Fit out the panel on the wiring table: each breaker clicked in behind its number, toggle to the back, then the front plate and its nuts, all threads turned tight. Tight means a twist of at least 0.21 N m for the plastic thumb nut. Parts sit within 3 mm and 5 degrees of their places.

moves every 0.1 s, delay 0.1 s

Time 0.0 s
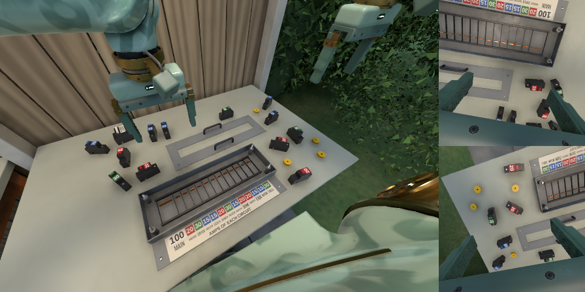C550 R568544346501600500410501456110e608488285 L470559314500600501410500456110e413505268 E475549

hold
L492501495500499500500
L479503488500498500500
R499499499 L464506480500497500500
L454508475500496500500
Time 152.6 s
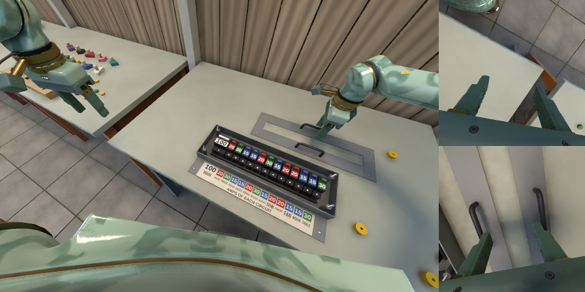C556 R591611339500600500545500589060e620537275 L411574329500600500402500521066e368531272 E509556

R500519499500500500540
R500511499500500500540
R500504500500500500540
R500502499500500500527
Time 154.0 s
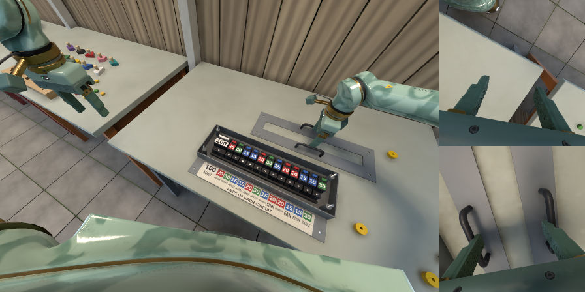C556 R591619339500600500546500589087e619541276 L411574329500600500402500521066e368531272 E509556

R500457501
R498451499
R493451496
R486457493
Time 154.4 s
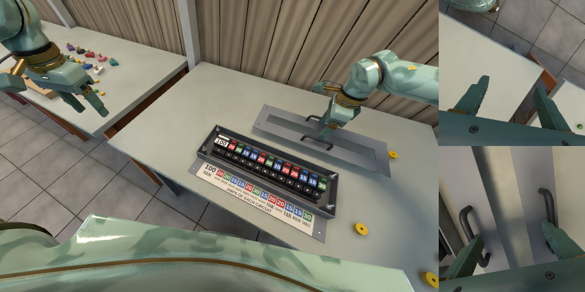C556 R590604338500600500546500589087e620534274 L411573329500600500402500521066e367531272 E509556

R473473486
R461489480500500501500
R456496477
R456497477
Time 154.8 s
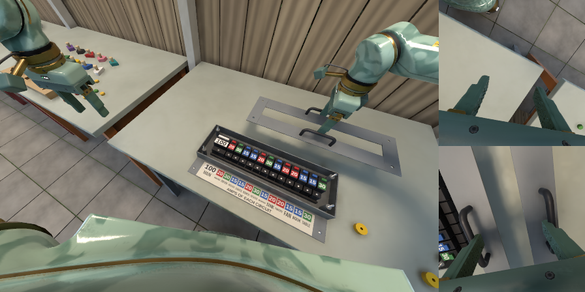C556 R580592333500600500546500589087e620528274 L411574329500600500402500521066e367531272 E509556

R456498477
R455498476
R455498476
R456498477
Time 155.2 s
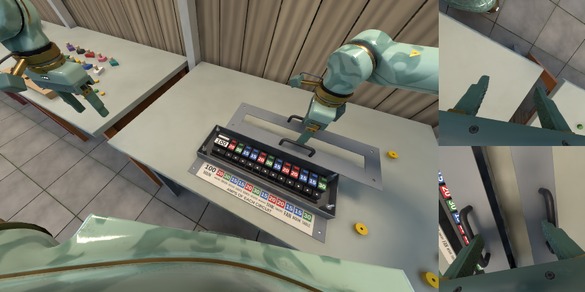C556 R561592323500600500547500589087e617529278 L411574329500600500402500521066e367531272 E509556

R457499477
R460501479
R470508484
R482515490
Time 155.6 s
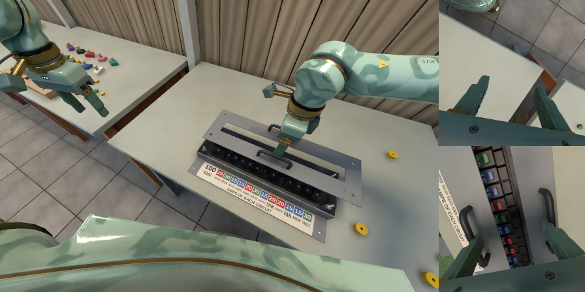C556 R543593313500600500547500588087e609530285 L411574329500600500402500521066e368531272 E509556

R492515495
R498510498
R500504500
hold
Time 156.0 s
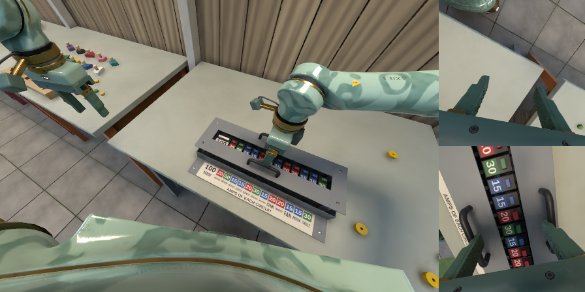C557 R538599310500600500546500589087e606534288 L411574329500600500402500521066e367531272 E509556

hold
hold
R501501498
R501504497
R501503498
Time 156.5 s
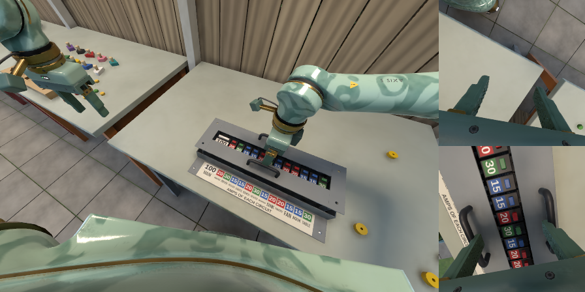C556 R538600311500600500546500589087e606534288 L411574329500600500402500521066e368531272 E509556

hold
hold
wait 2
R500499499
R500502499
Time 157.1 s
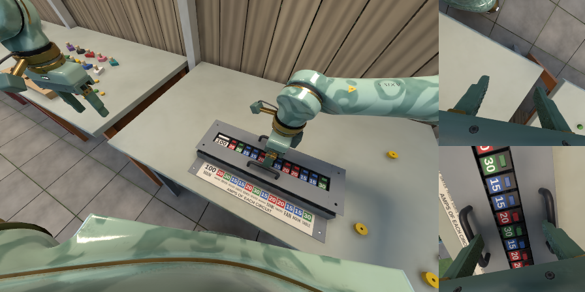C556 R538602310500600500546500589087e606535288 L411574329500600500402500521066e368531272 E509556

R500504499
R500503500
R500503500
R500504499
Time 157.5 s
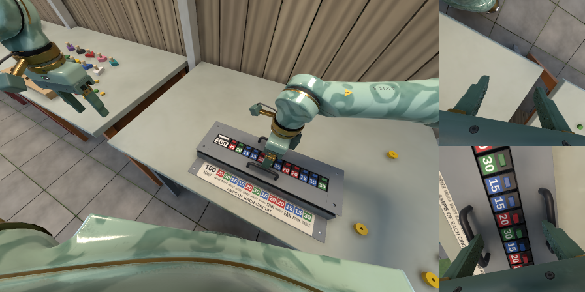C556 R538604310500600500546500589087e606536288 L411574329500600500402500521066e368531272 E509556

R500504499500500500500
R500503499
R500503499
R500503500
